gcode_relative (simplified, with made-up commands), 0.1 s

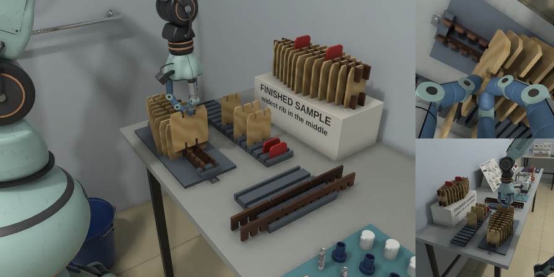R 361 -80 159, 0 -3 -100, 26 97 -3, 1, tips 0 -11 146, 6 5 144, -5 5 145. Base. Camera -194 -730 579, 59 62 -52, 70 -71 -5

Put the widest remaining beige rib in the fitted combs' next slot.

G91 G1 X0.1 Y-0.5 Z-6.2 A0.0 B0.0 C0.0 S15.0
